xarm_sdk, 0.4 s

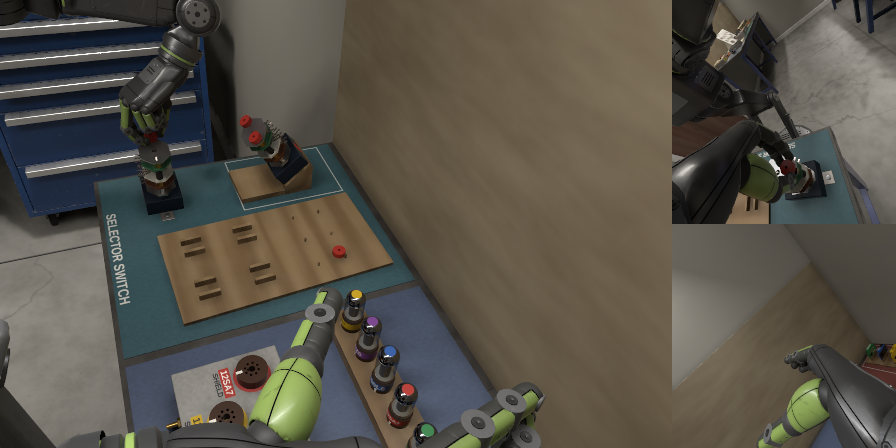R 448 -292 436, 82 55 -14, 57 -82 6, 96, tips 15 -12 123, 21 106 124, 4 106 125, -13 107 122, -28 104 102. L 364 413 127, 0 0 -100, 95 30 0, 14, tips 15 -33 124, 23 -62 125, 6 -61 125, -10 -43 56, -22 -42 50. Base. Camera 328 -418 684, 32 65 -69, 92 -37 9
right.set_servo_cartesian([448.2, -291.9, 436.3, 157.7, -81.5, 56.6])
right.set_gripper_position(850)
right.move_thumb(14.9, -12.0, 123.1)
right.move_index(21.1, 105.6, 124.2)
right.move_middle(3.9, 106.3, 125.3)
right.move_ring(-12.5, 106.7, 121.6)
right.move_little(-28.2, 104.4, 102.2)
left.set_servo_cartesian([364.4, 412.7, 126.9, -179.8, -0.1, 107.8])
left.set_gripper_position(122)
left.move_thumb(15.4, -32.7, 124.1)
left.move_index(23.4, -61.6, 124.8)
left.move_middle(5.7, -61.5, 125.0)
left.move_ring(-10.2, -43.1, 56.0)
left.move_little(-22.0, -42.0, 50.4)
base.move(0.0, 0.0, 0.0)

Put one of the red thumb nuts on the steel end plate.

right.set_servo_cartesian([448.0, -292.1, 436.3, 157.5, -81.5, 56.7])
left.set_servo_cartesian([364.3, 412.2, 129.3, -179.7, -0.2, 115.3])
left.set_gripper_position(189)
left.move_thumb(15.2, -27.9, 124.4)
left.move_index(23.3, -66.0, 125.1)
left.move_middle(5.7, -65.8, 125.5)
left.move_ring(-10.4, -43.3, 56.0)
left.move_little(-21.7, -42.0, 50.3)
base.move(0.0, 0.1, 0.0)
